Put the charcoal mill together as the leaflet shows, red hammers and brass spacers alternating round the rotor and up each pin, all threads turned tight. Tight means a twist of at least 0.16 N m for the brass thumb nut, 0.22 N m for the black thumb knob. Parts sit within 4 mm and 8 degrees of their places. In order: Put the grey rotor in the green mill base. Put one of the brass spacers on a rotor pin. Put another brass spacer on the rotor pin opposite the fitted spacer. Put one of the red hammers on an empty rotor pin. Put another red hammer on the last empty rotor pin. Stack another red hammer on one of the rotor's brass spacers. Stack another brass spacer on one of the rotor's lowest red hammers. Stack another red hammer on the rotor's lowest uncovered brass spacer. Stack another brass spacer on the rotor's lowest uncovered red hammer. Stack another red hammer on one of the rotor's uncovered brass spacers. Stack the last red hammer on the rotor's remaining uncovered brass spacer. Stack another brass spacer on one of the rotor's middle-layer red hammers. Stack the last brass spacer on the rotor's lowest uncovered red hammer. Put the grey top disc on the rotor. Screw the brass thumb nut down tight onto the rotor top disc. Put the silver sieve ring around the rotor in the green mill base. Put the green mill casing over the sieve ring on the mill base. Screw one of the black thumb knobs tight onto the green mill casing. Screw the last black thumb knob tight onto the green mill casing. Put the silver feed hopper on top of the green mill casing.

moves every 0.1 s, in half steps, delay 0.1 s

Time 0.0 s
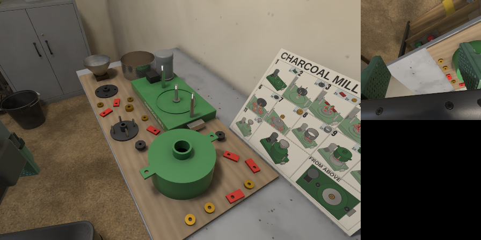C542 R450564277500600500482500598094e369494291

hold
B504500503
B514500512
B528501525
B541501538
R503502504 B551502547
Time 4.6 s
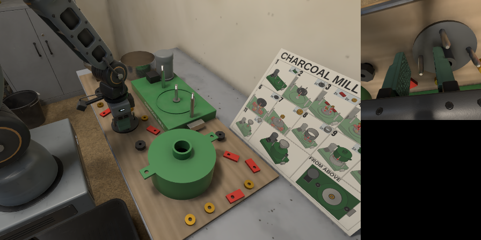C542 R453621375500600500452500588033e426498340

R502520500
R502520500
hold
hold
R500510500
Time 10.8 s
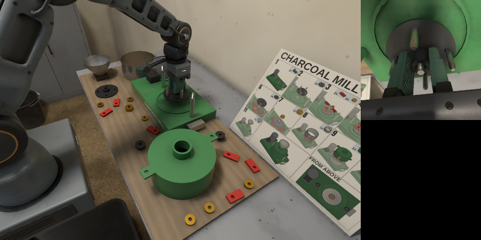C542 R497606406500600500448500586024e445512354

R500522500
R500512500
hold
hold
R500498500
hold
R500500500500500500511
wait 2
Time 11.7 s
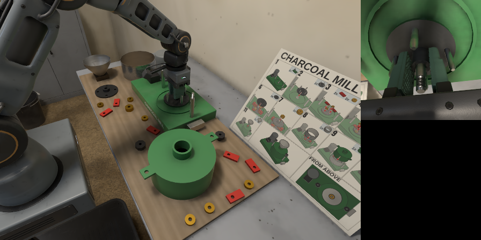C542 R497612405500600500448500586024e447514355

hold
hold
hold
hold
R500492500
R500482500
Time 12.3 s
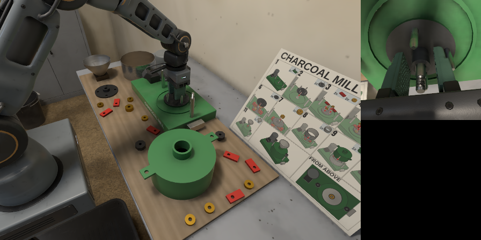C542 R497612406500600500448500586035e447514355

R500464498
R495452497
R482454491
R465468483
R441496471
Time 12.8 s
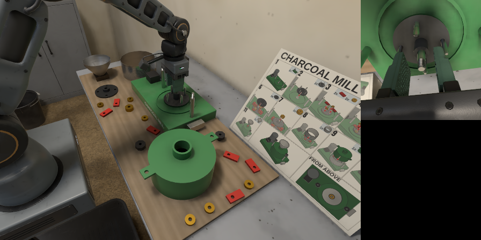C542 R495603405500600500448500586035e443510352

R423524461
R414548457
R414560457
R427562463
R445558472
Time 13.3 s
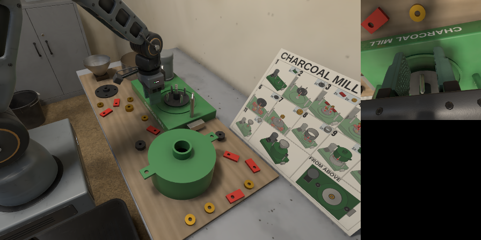C542 R474611394501600500448500586035e434503347

R467544483
R485528492
R495514497
hold
R500500500
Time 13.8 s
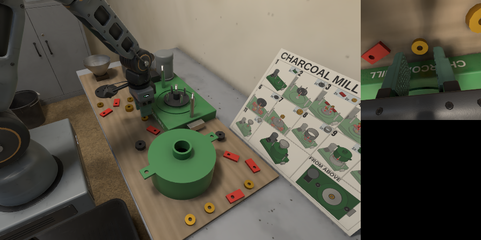C542 R468620391500600500448500586035e434504349

hold
R500502500
R500510500
R500520498
R500532498
R500538498
R500530500
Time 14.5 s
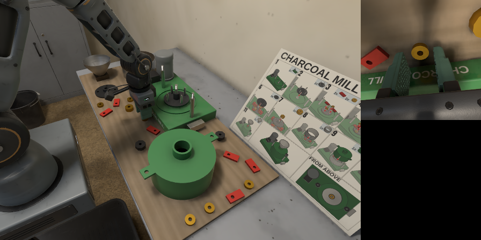C542 R468623391500600500448500586035e436506351

R500516500
R500506500
hold
hold
hold
